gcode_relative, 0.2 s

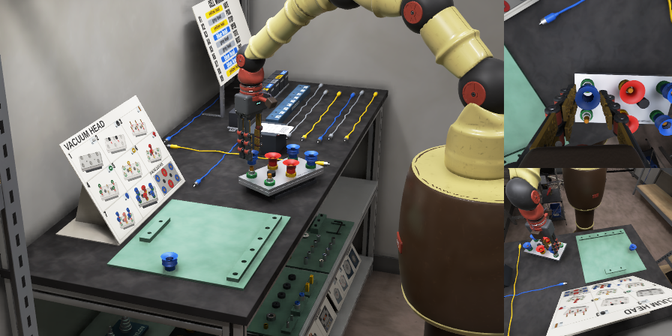R 556 -523 129, 0 0 -100, -66 -75 0, 39. Camera 510 1630 1006, 2 -92 -40, -100 -2 -1

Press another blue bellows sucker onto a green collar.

G91 G1 X0.8 Y0.4 Z-1.6 A0.0 B0.0 C0.0 S29.0
